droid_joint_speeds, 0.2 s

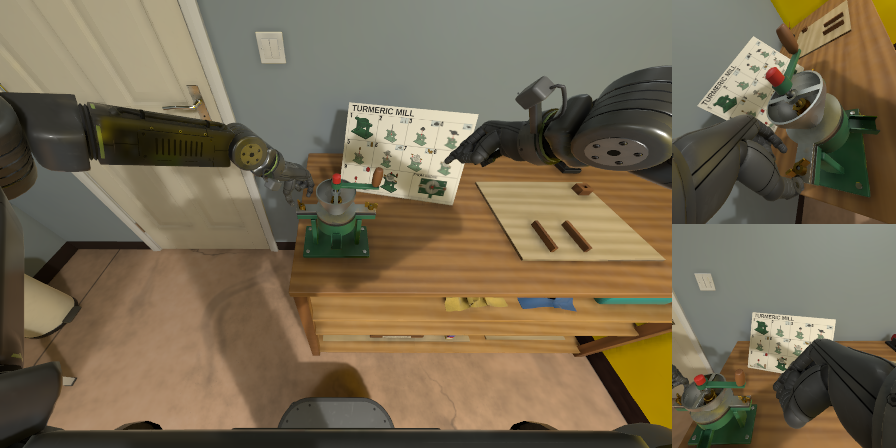R joints 126 75 -107 130 77 -56 96, 486 -200 364, 21 60 -77, 94 -34 -1, 0, tips 18 37 67, 15 40 105, 5 37 62, -8 34 56, -19 33 50. L joints 115 32 -131 94 111 -27 0, 578 91 190, -1 0 -100, -66 76 1, 23, tips 13 -15 104, 12 -64 105, 5 -37 62, -9 -34 55, -18 -33 50. Torso joints 730. Base. Head 0 49. Camera 137 0 597, 65 0 -76, 0 -100 0

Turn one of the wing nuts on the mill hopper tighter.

[0.00, -0.01, 0.00, 0.00, 0.00, 0.00, 0.01, 0.99, 0.000, 0.000, 0.000, 0.000, 0.000, 0.000, 0.000, 0.000, 0.000, 0.000, 0.000, 0.000, 0.000, 0.000, 0.000, 0.49, -0.53, -0.61, 0.37, -1.97, 0.03, 3.61, 0.72, 0.000, 0.000, 0.000, 0.000, 0.000, 0.000, 0.000, 0.000, 0.000, 0.000, 0.000, 0.000, 0.000, 0.000, 0.000, -0.001, 0.000, 0.000, 0.00, 0.00, 0.00]
